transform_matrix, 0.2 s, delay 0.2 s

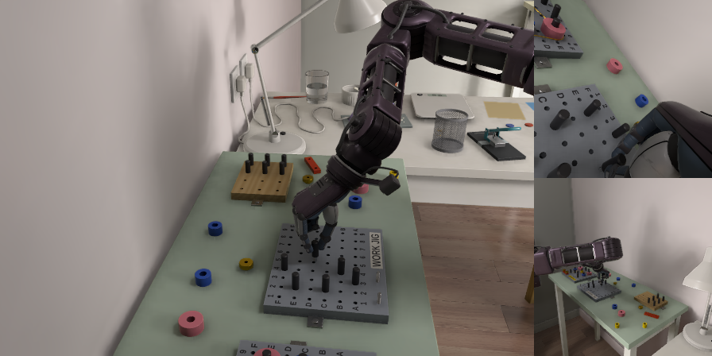R 473 -14 52, 0 0 -100, 91 42 0, 1, tips 13 29 104, 15 48 106, 5 38 53, -9 36 47, -18 35 43. Base. Camera 403 672 538, 18 -87 -47, -98 -19 -3
matrix: -0.418 0.909 -0.001 0.473 0.909 0.418 -0.001 -0.014 -0.001 -0.001 -1.000 0.052; gripper: 0.001; thumb: 0.013 0.029 0.104; index: 0.015 0.048 0.106; middle: 0.005 0.038 0.053; ring: -0.009 0.036 0.047; little: -0.018 0.035 0.043
base: 0.000 0.000 0.000

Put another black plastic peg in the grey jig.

matrix: -0.418 0.908 -0.001 0.476 0.908 0.418 -0.001 -0.014 0.000 -0.001 -1.000 0.049; gripper: 0.000; thumb: 0.016 0.041 0.100; index: 0.015 0.036 0.101
